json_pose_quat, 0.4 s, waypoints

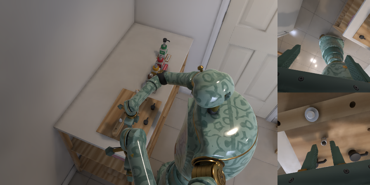R 421 -164 59, 0 0 -100, -25 -97 0, 31. L 350 218 408, 0 0 -100, 0 -100 0, 110. Base. Camera 300 563 1292, 7 -63 -77, -99 -15 3
{"right": {"position": [0.421, -0.164, 0.059], "rotation": [0.000, -0.992, 0.124, 0.001], "gripper": 0.031}, "left": {"position": [0.350, 0.218, 0.408], "rotation": [0.000, 1.000, 0.000, -0.001], "gripper": 0.110}, "base": [0.000, 0.000, 0.000]}

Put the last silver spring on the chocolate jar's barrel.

{"right": {"position": [0.422, -0.166, 0.033], "rotation": [0.002, -0.992, 0.124, 0.000]}}
